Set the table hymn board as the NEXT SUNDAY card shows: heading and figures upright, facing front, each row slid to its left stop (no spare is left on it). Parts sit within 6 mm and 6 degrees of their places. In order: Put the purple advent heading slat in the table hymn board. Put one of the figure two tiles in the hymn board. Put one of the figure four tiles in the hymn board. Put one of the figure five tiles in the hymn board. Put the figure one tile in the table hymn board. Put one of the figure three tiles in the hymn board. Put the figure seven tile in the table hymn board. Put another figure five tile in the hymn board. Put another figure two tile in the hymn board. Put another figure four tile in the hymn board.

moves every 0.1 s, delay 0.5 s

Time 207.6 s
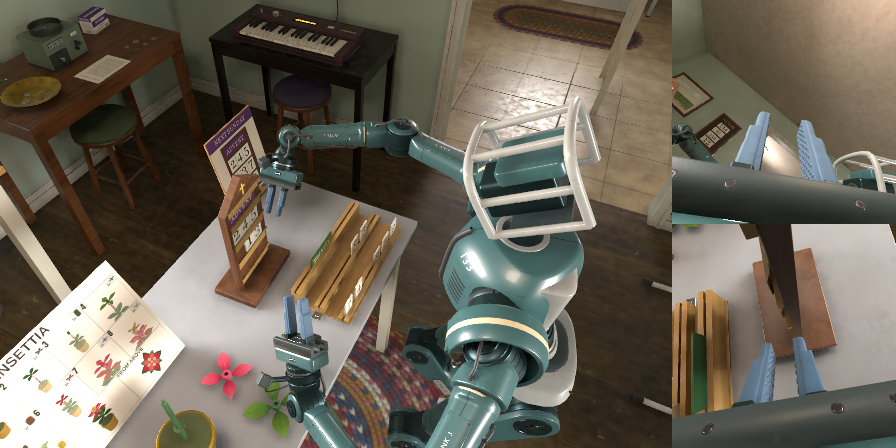C546 R459746489478582447408500539019e548701528 L481697390493421561570453446030e528719298

R537502460499500499500e510492506
R536502461
R536503461500501500500
R536506461500502500500
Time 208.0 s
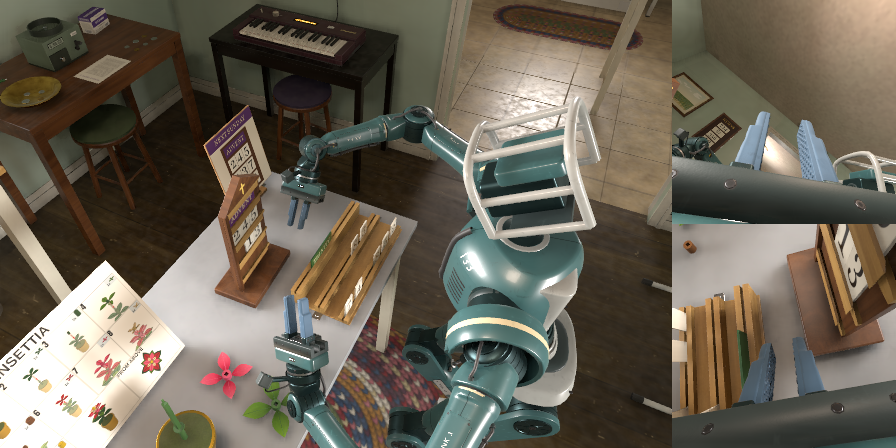C546 R474747477477583449408500540019e556700535 L481697389493421561570453446030e528719298

R536511462
R533518465499501499500
R527523471499502499500
R516525483500501500500
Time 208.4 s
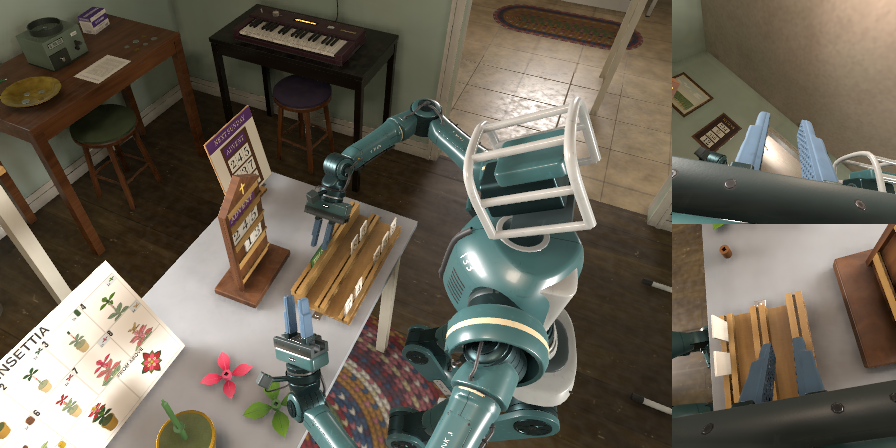C546 R492748457477582448409500541019e560696537 L481697389493421561570453446030e528719298

R507522493e494507497
R502512499e498502499
R500503500
hold
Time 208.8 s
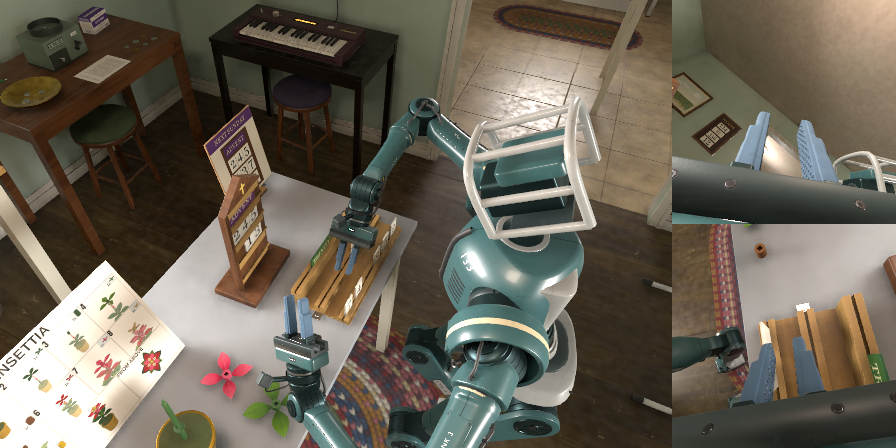C546 R508754441476582449410500543019e556697535 L481697389493421561570453446030e528719298

hold
hold
R499506500
R499512500
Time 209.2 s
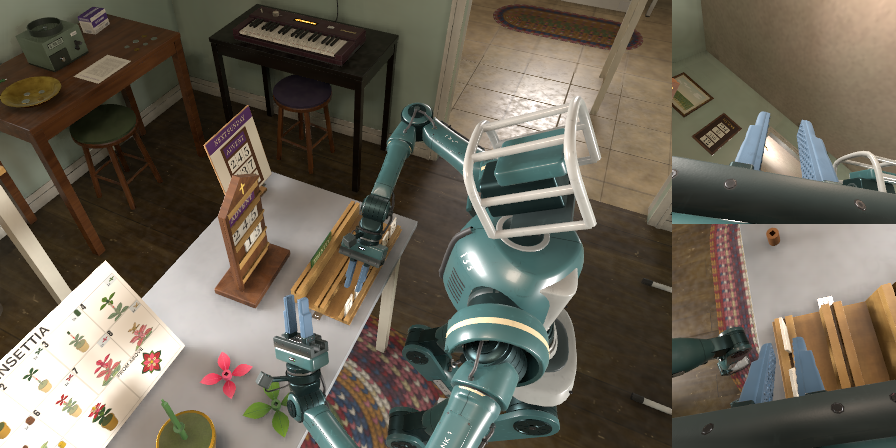C546 R511761438475582449410500544019e555698533 L481698390493421561570453446030e528719298

R500516500
R500516500
R500512500
R500507500
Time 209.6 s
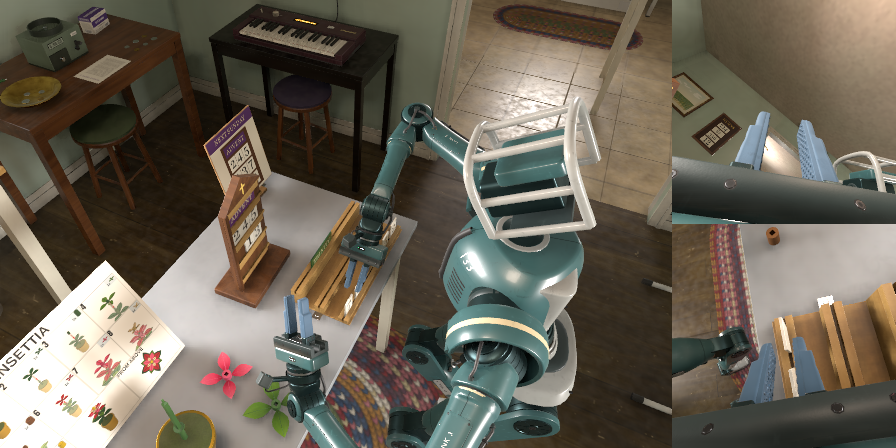C546 R510762438475582449410500543019e554699533 L481697389493421561570453446030e528719298

R500503500
hold
hold
R500500500500500500480
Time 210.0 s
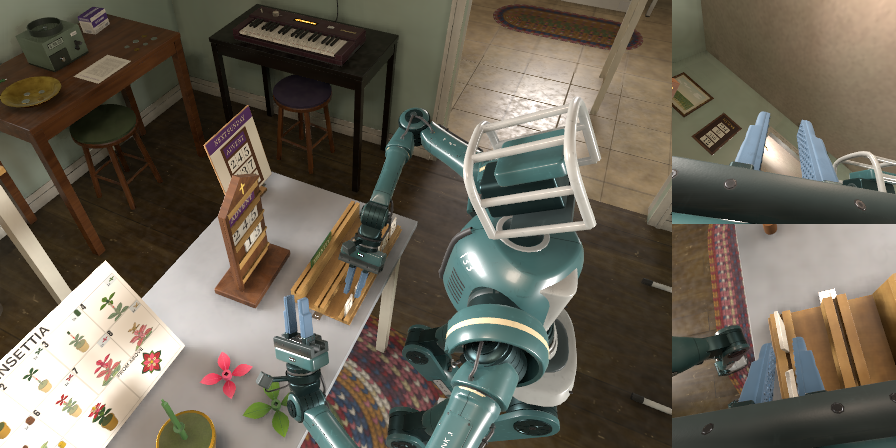C546 R510768438475582449410500543019e554702533 L481697389493421561570453446030e528719298

hold
hold
hold
R500498500
R500490500
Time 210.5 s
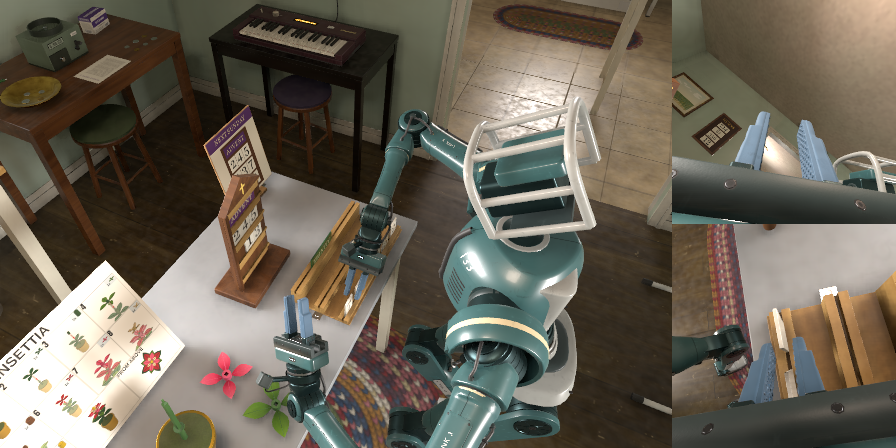C546 R510769438475582449410500543019e553703533 L481697389493421561570453446030e528719298

R500479500
R500466500e504479502
R499456501
R494454507
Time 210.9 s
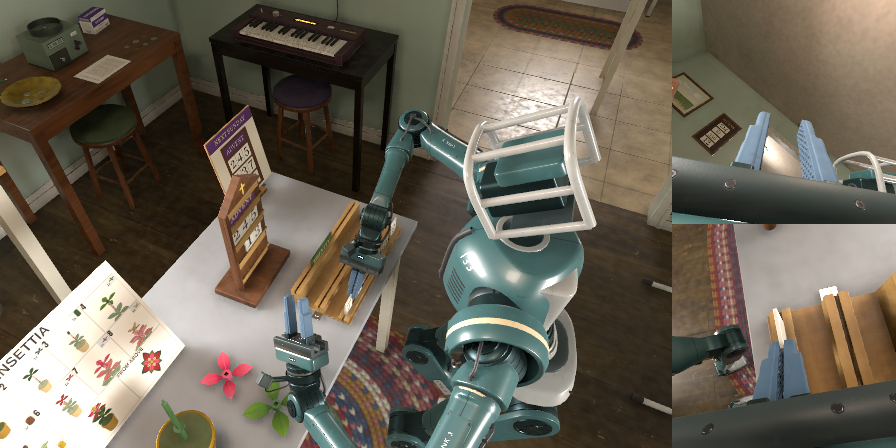C546 R510769438475582449410500543003e553703533 L481697389493421561570453446030e528719298

R487459515
R477472525500499499500
R470485532500498499500
R467491536500498500500
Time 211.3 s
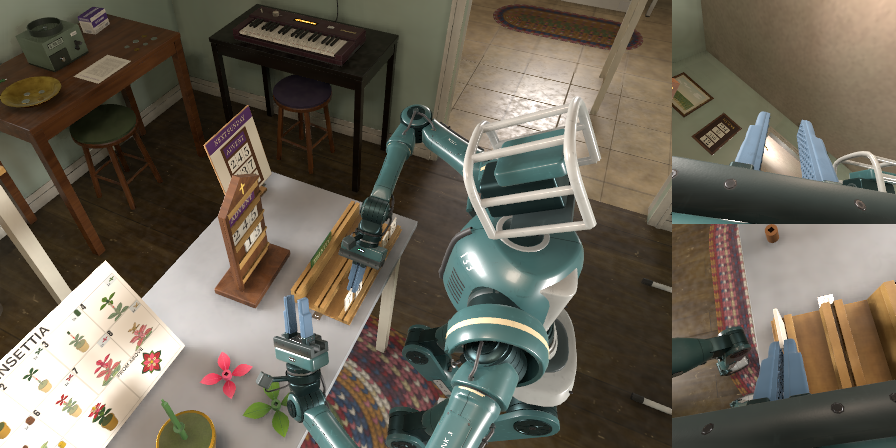C546 R510758438475582449410500544002e555695534 L481697389493421561570453446030e528719298

R467493537
R466496537500499500500
R466498537e496504498
R466500537500499501500e493503496
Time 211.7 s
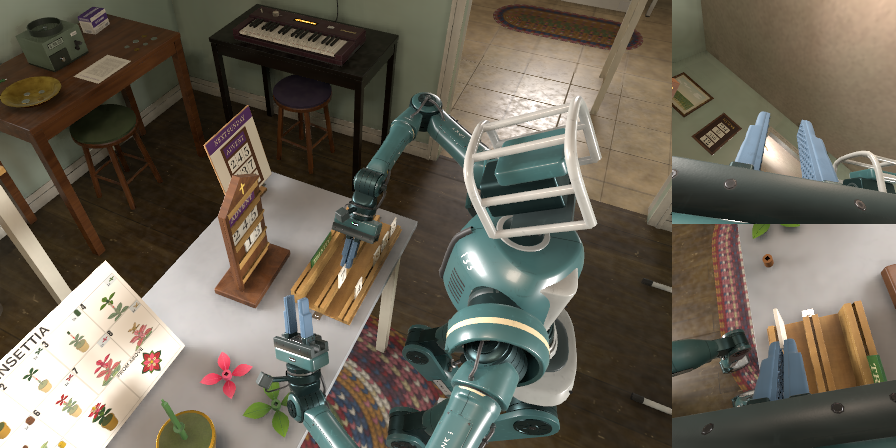C546 R503743447476583449410500543002e560692536 L481697389493421561570453446030e528719298

R466500537500498501500
R466501537
R467501536
R467500536
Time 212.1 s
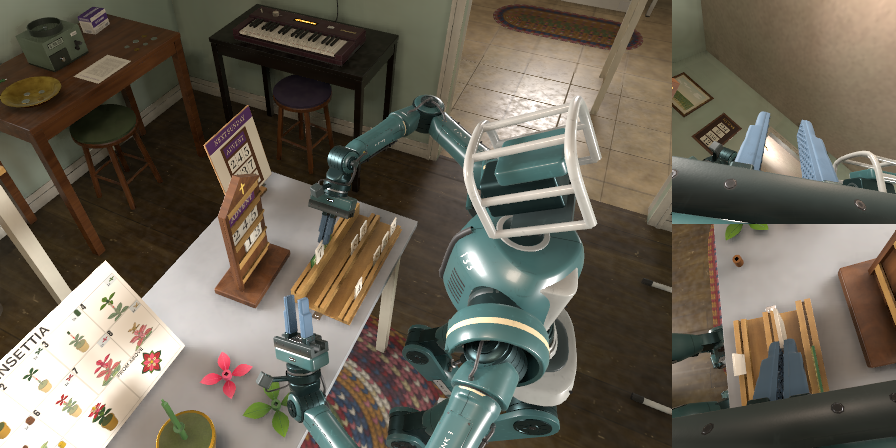C546 R487740463478582448409501541002e560695537 L481697389493421561570453446030e528719298

R468501535500500500500
R474501528
R483500519
R491500510
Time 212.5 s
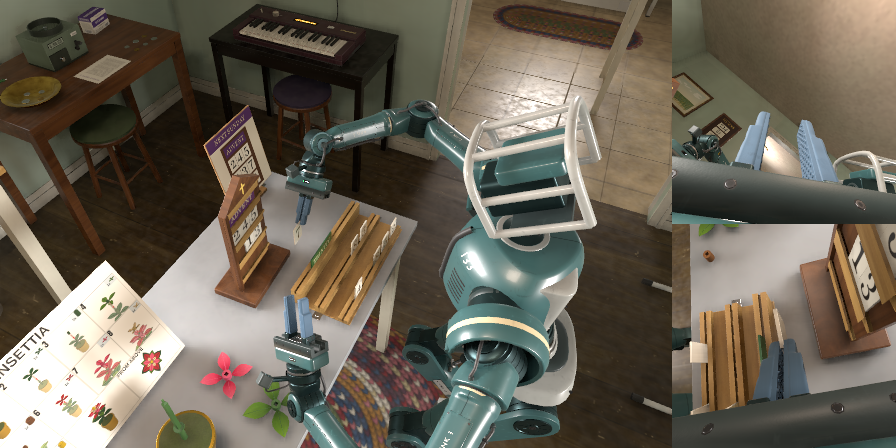C546 R472740479479582447408501538002e554698533 L481697389493421561570453446030e528719298

hold
hold
R500500501
R499500501
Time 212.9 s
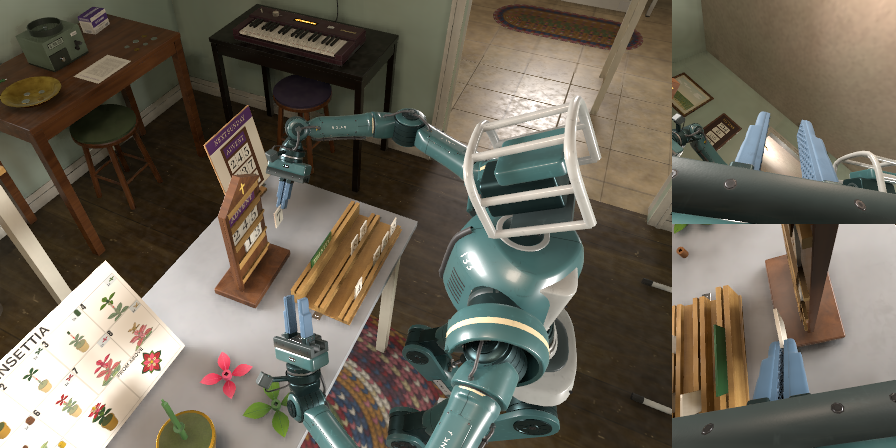C546 R460740492479582446407501538002e547699527 L481697390493421561570453446030e528719298

R496500501
R493500500
R493500498
R494500497
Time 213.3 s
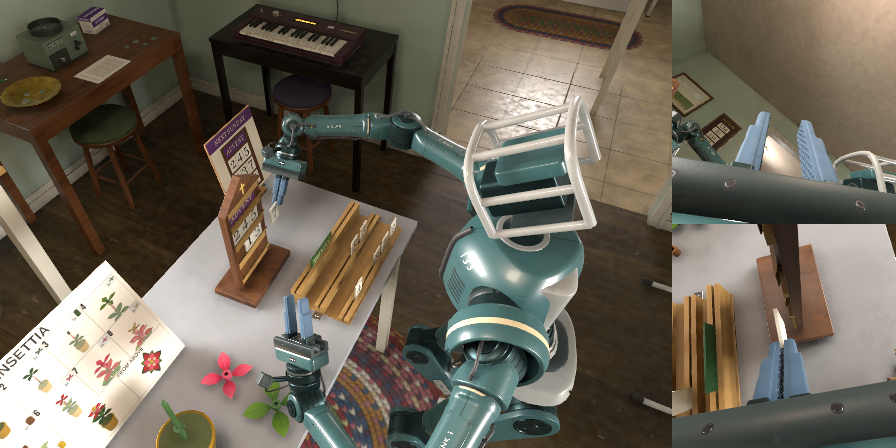C546 R458740494479582447408501538002e545699525 L481697389493421561570453446030e528719298

R495500495
R495500493
R495500491
R496500491
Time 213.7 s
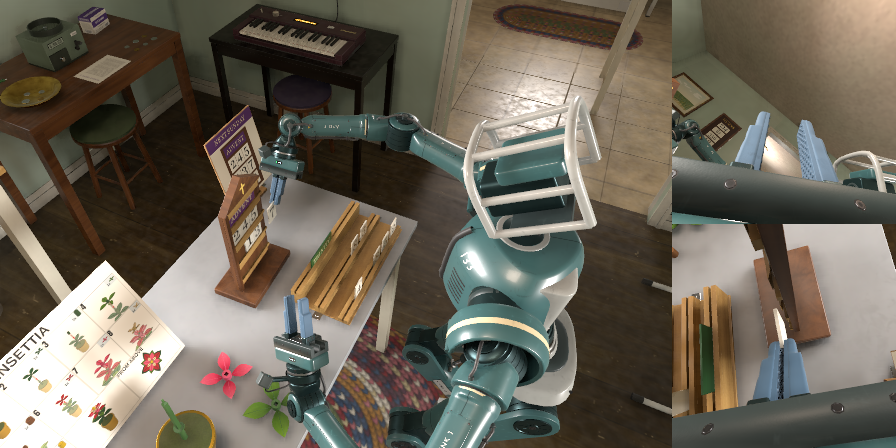C546 R456740494479582447408501538002e544699524 L481697389493421561570453446030e528719298

R496500491
R496500490
R496499492
R498499495
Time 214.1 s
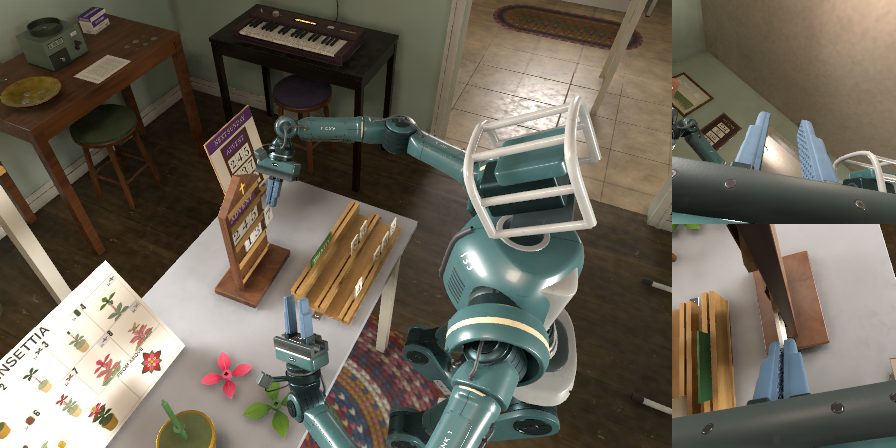C546 R454740491479582447408501538002e541699520 L481697389493421561570453446030e528719298

R499499497
R500499499500500500517
hold
hold
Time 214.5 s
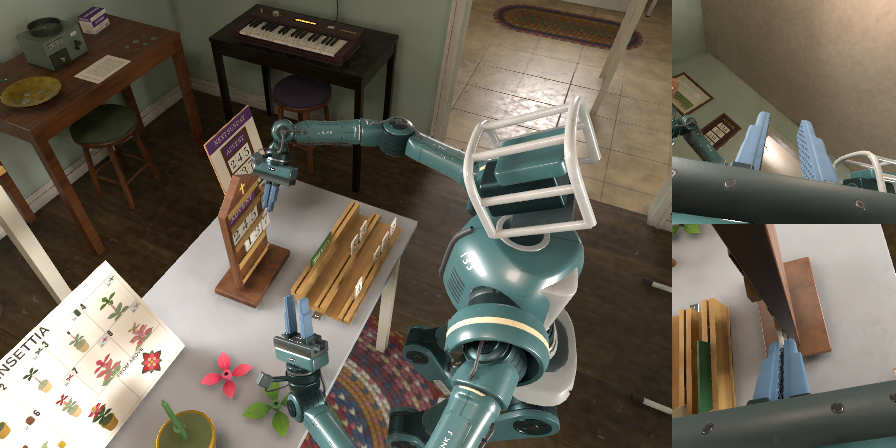C546 R452740488479582447408501538002e539699518 L481697389493421561570453446030e528719298

hold
R500501501
R501504507
R502508512
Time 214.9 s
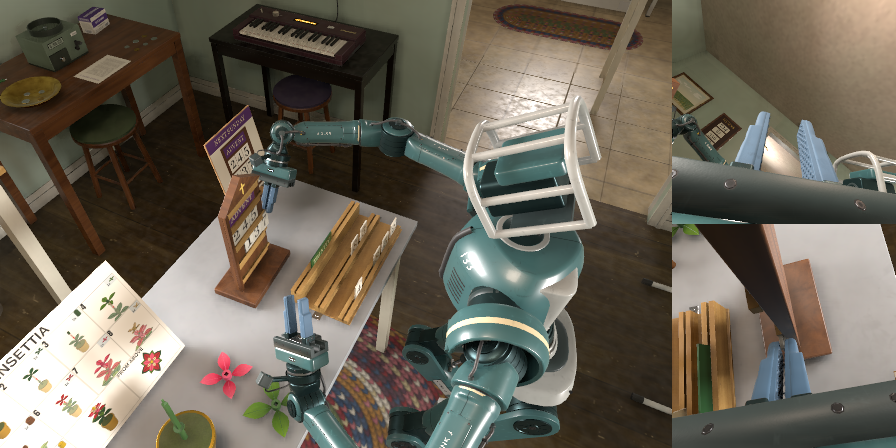C546 R452740487479583448408501539009e539699518 L481697389493421561570453446030e528719298

R501510512
R499510509
R497509506
R497507502
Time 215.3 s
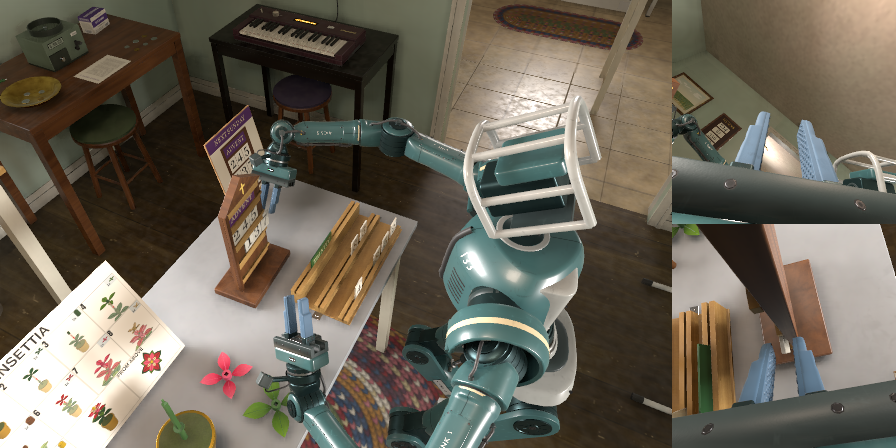C546 R452740487479582447408501538019e539699518 L481697389493421561570453446030e528719298

R497504497499500501500
R496502494497500501500
R496501492495500502500
R496501490493500503500
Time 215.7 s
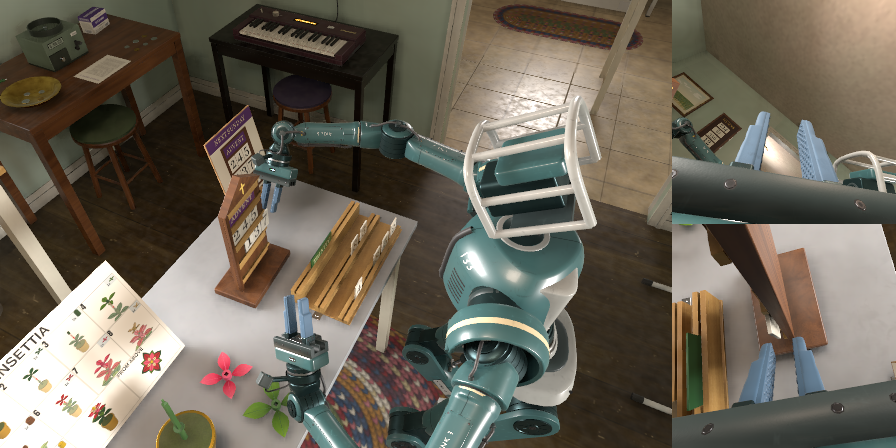C546 R451745492479582447408501539019e539702517 L481697389493421561570453446030e528719298

R496501489491500504500
R494501487490500504500
R493501485491501504500
R493500484492500504500
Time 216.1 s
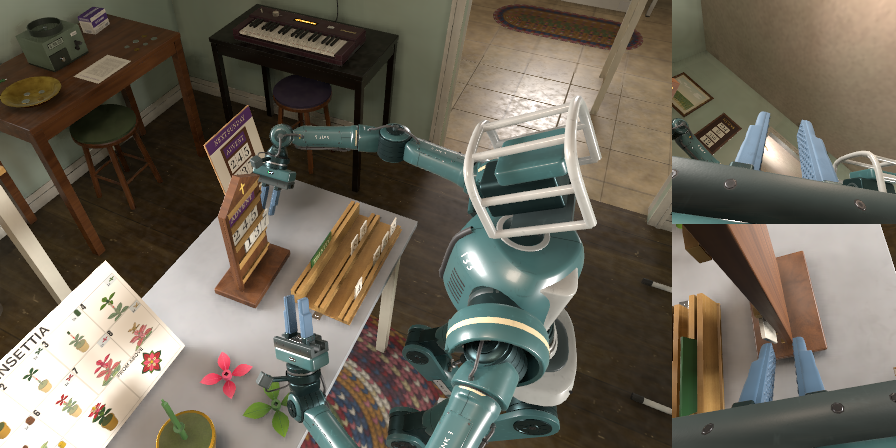C546 R450746490477580444408501538019e538703516 L481697389493421561570453446030e528719298

R494500487494500503500
R496501491
R498500496499500500500
hold
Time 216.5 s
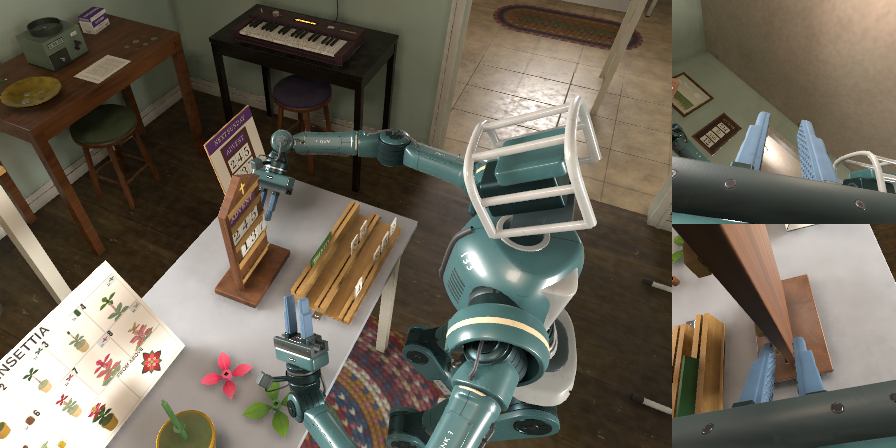C546 R447747484473569433408501539019e538708516 L481697389493421561570453446030e528719298

hold
hold
R503500506503500499500
R506499514507500497500
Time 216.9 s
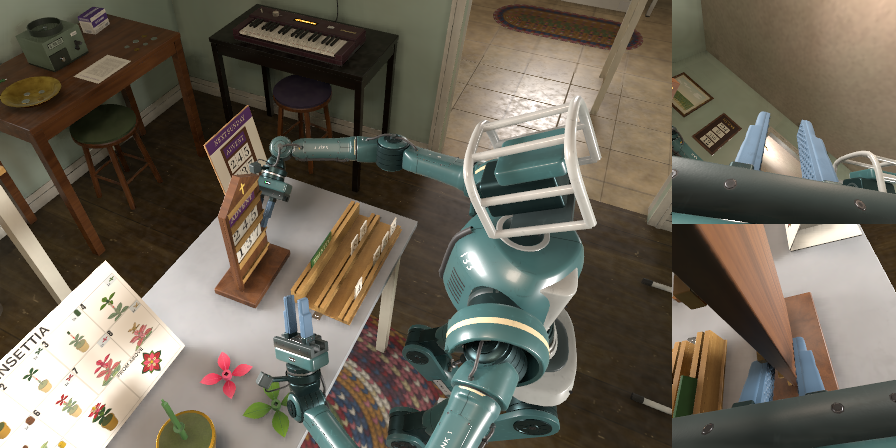C546 R446747480471565429408501538019e537710515 L481697389493421561570453446030e528719298

R510498522511500495500
R514497527514500494500
R525498523511500496500e519484525 Le500500500
R537500517507500498500
R545501511504500498500
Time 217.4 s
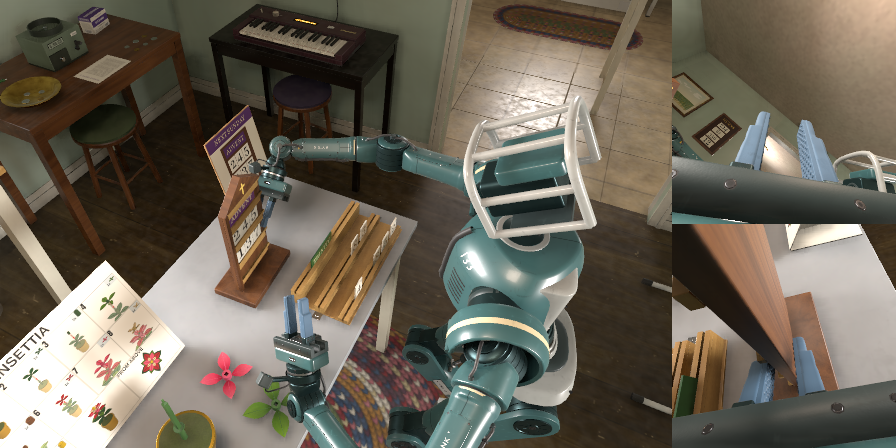C546 R446747482472567432408501538019e537708515 L481697389493421561570453446030e528719298

R548501506503500499500
R550501503
R551501501
R550501500499501499500
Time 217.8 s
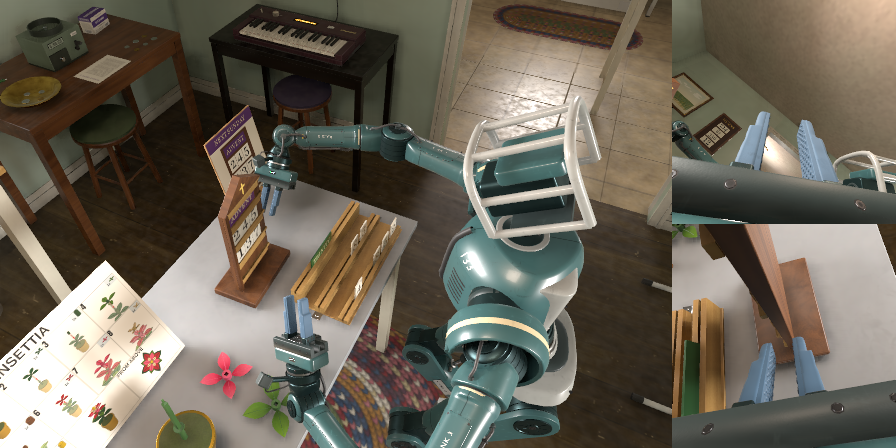C546 R455746492477580444408500539019e546702526 L481698389493421561570453446030e528719298

R551501499
R551501499499500500500
R550502499499500500500
R550503500
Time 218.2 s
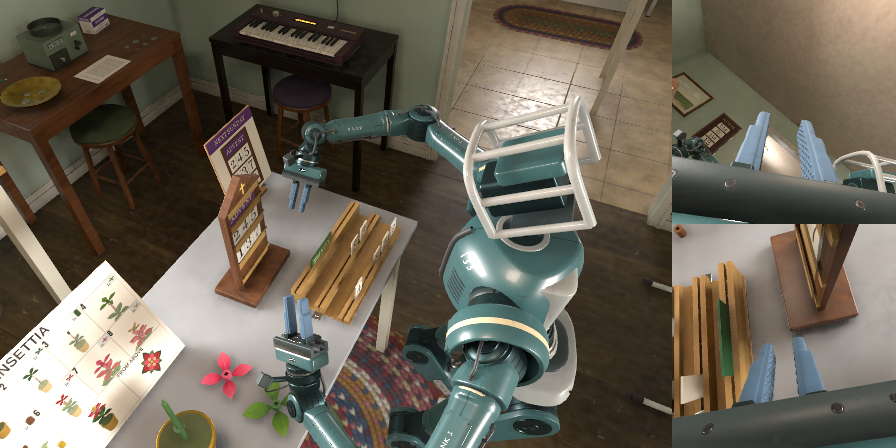C546 R477747495477582448408499539019e566701541 L481697389493421561570453446030e528719298

R550503500500501500500
R550506499
R549509498500501499500
R546514498500501499500
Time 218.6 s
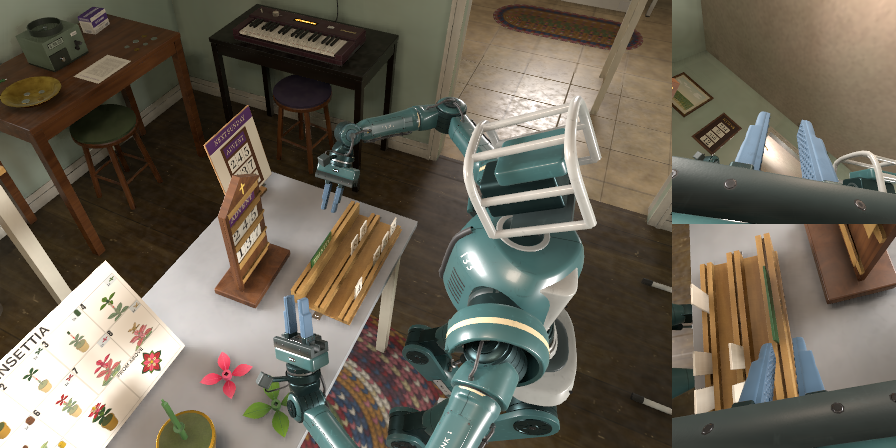C546 R500747495476582447409500540019e587702548 L481697389493421561570453446030e528719298

R542520499501501499500
R528522499501501499500
R514522500
R504515500
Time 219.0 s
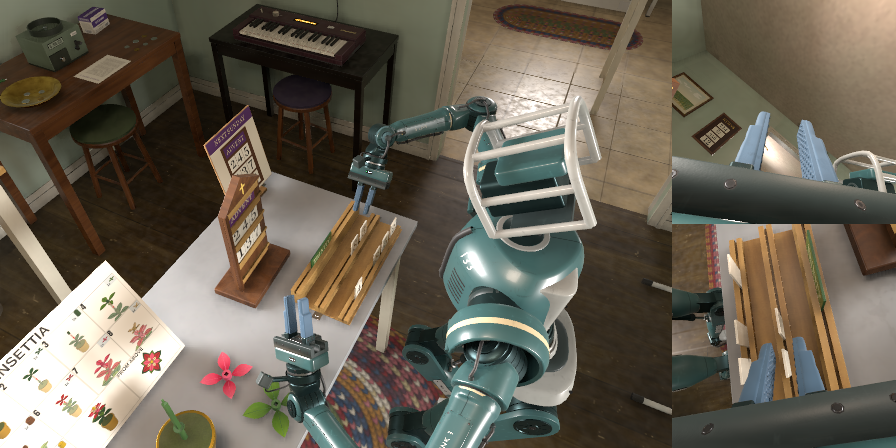C546 R522749494475582448409499542019e609703549 L481697389493421561570453446030e528719298

hold
R500501500
hold
hold
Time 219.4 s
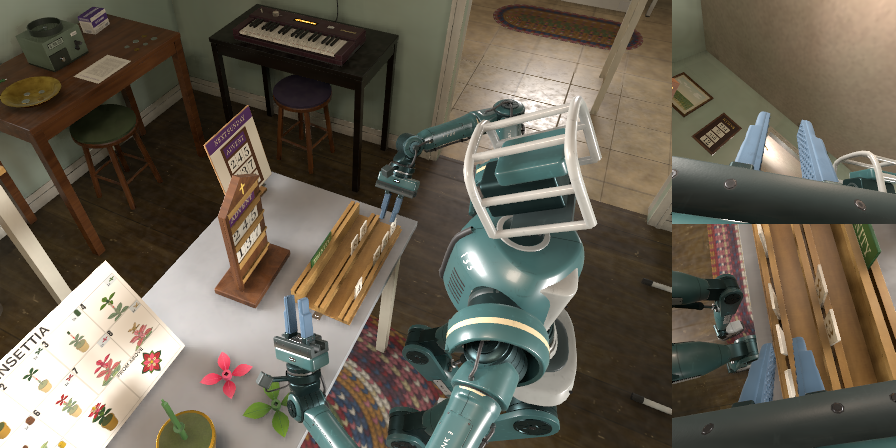C546 R537758494475582449410500544019e622704546 L481697389493421561570453446030e528719298

R499505500
R499511499
R500515499
R500517499
R499513499500499500500
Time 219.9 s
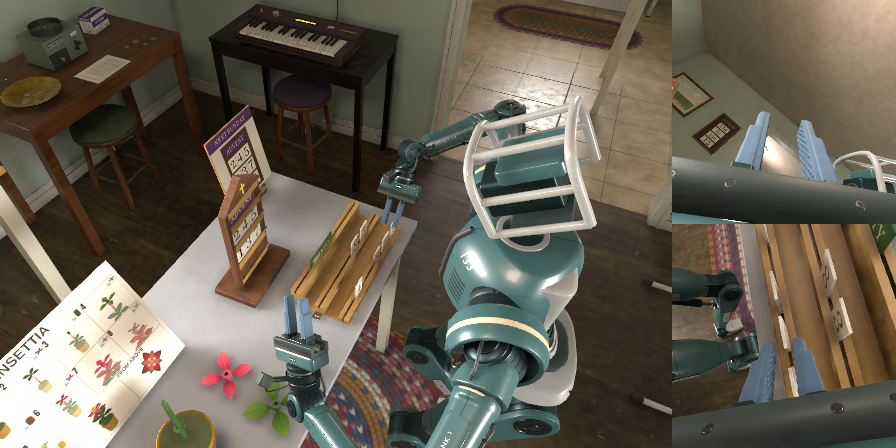C546 R538761494475582449410500544019e622704546 L481697389493421561570453446030e528719298

R500508500
R500504500
R500502500
hold
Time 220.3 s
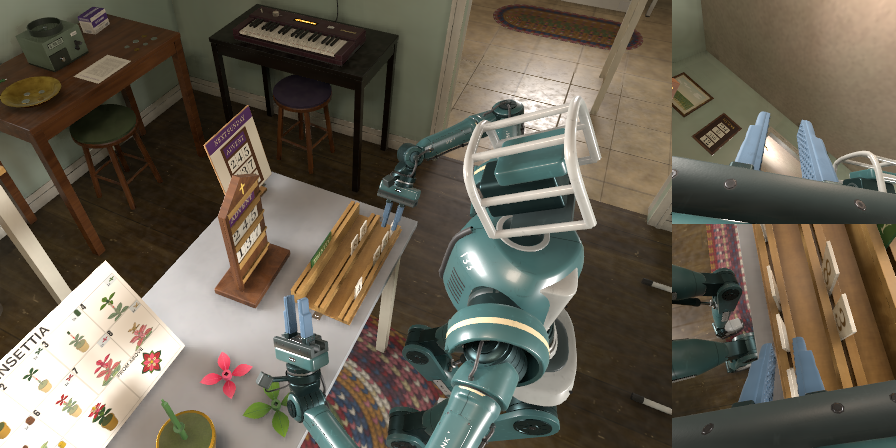C546 R537766493475582449410500544019e620704547 L481697389493421561570453446030e528719298

R500500500500500500480
hold
hold
hold
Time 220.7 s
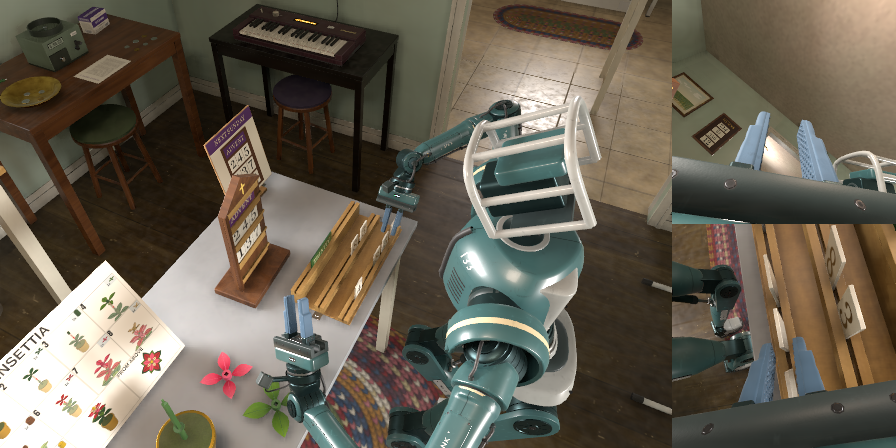C546 R537769493476582448410500543019e619704547 L481697389493421561570453446030e528719298

hold
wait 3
R500499500
R500491500
R500481500
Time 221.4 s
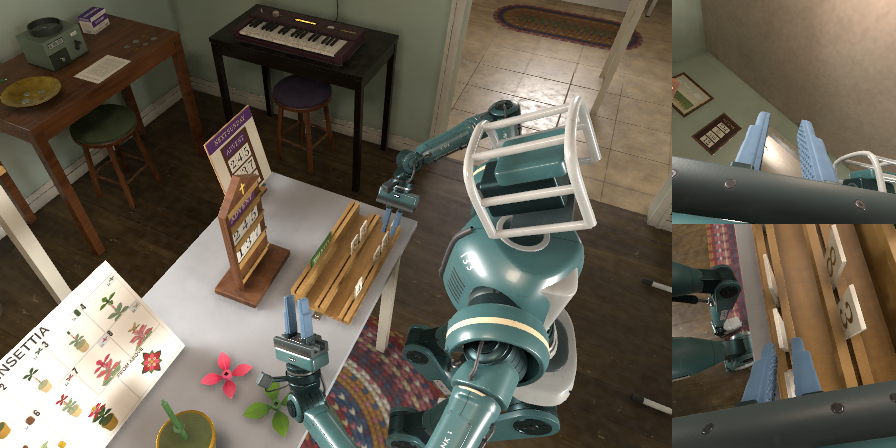C546 R537769493476582448410500543007e619704547 L481697389493421561570453446030e528719298

R500467500
R500455499
R490455499499500500500
R476460500
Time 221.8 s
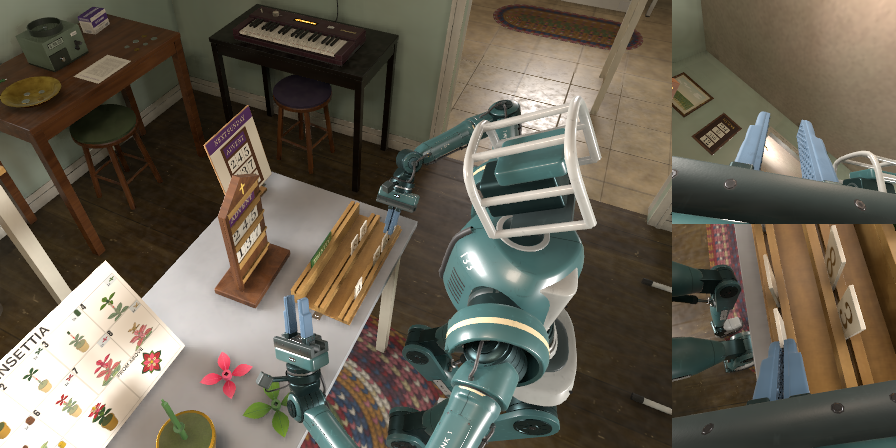C546 R537768493476582448410500543002e619704547 L481697389493421561570453446030e528719298

R462473501498499500500
R453486502498499501500e453495506 Le500501500
R449494502499499501500
R447497502499499502500
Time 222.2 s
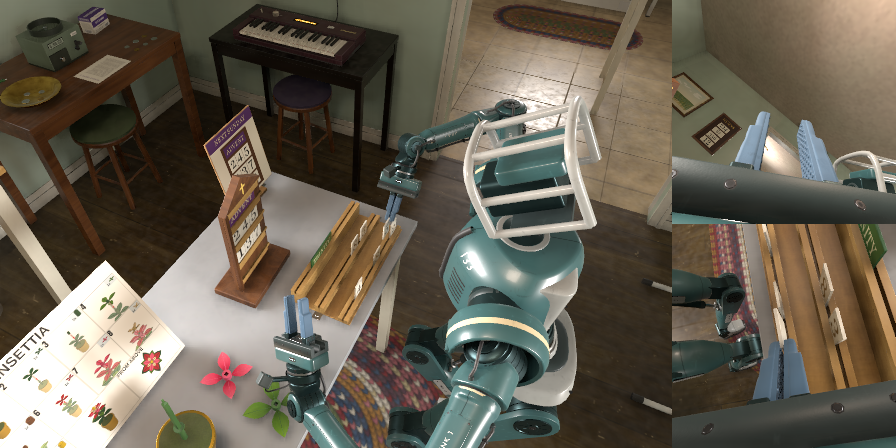C546 R536750493475582449410500543002e621703547 L481697389493421561570453446030e528719298

R448503501499499501500
R449507502500499501500
R448510501e454498489
R449514500e454501486
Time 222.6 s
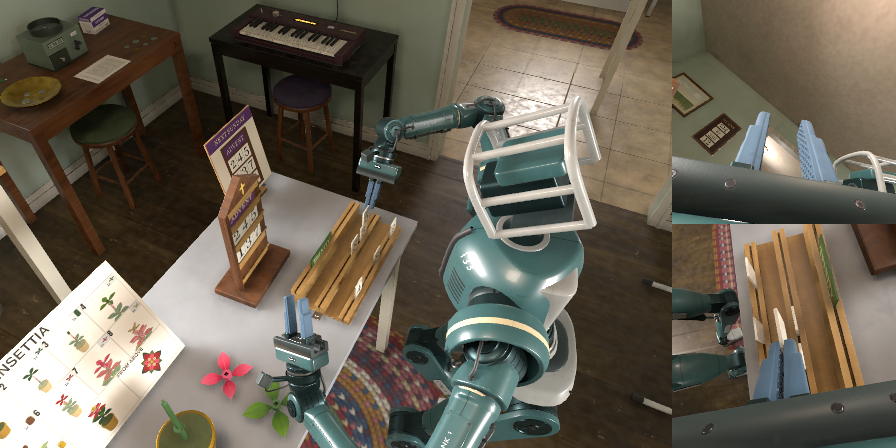C546 R516742494476581447409501542002e601701549 L481697390493421561570453446030e528719298

R451516500501499500500e453506482
R452518501e455508479
R452519501501500500500e456508475
R453520501502500500500
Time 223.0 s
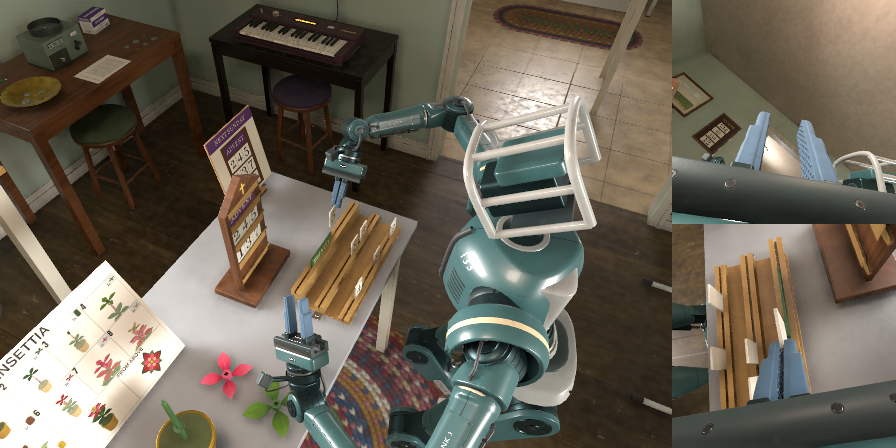C546 R493744494477580445408501540002e579701546 L481697390493421561570453446030e528719298

R461517500502500500500
R471513500
R485508501501501500500
R496505501
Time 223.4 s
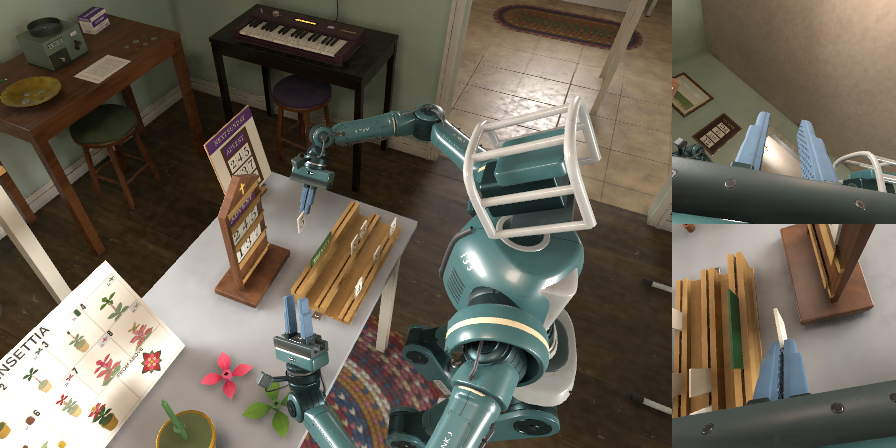C546 R474750494478581445408501538002e563703539 L481697389493421561570453446030e528719298

hold
hold
R496501501
R493500500
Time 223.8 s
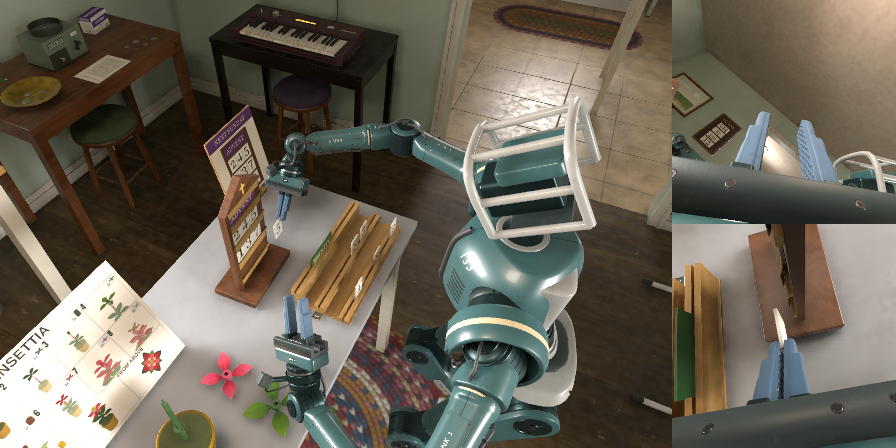C546 R458756494479582447408501538002e545706526 L481697389493421561570453446030e528719298

R493500498
R494500497
R494500495
R495500493
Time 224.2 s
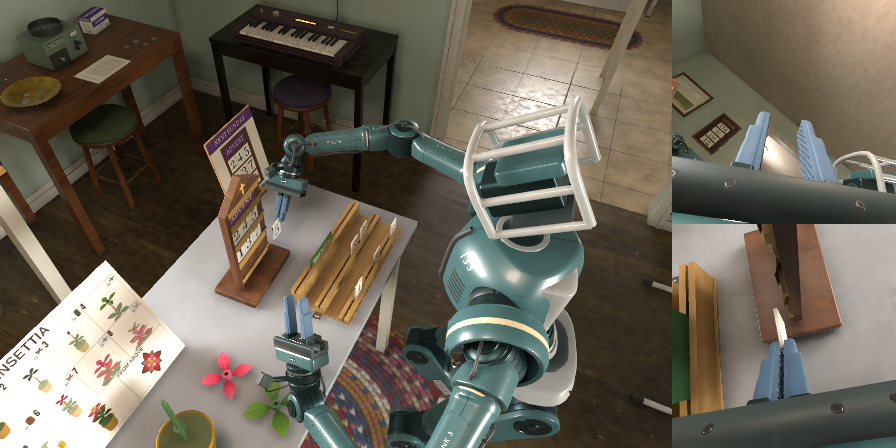C546 R458757495478582447408501539002e545707525 L481697389493421561570453446030e528719298

R496500492
R496501491
R495501491
R495500491
